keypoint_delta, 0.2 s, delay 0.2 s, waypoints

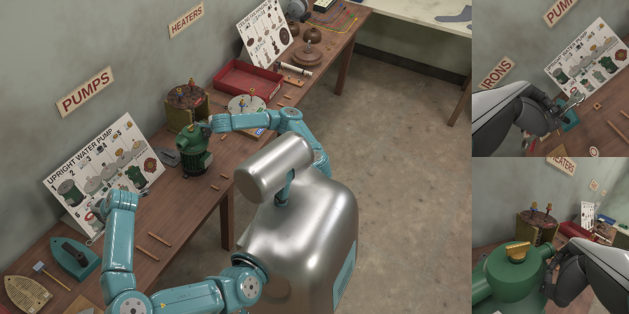R -126 1165 1181, -38 92 6, 14 0 99, 2, tips 18 34 107, 18 57 109, 6 45 63. L -381 1015 661, -4 100 3, 86 5 -50, 8, tips 16 -35 124, 24 -58 125, 6 -58 125. Base. Camera 1347, 0 74 67, 100 0 0

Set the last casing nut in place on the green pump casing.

R499506502500499503499500494t500504498i501495498m500500500 L500500501492501504506501496t502480492i497512496m499511495 B500499500
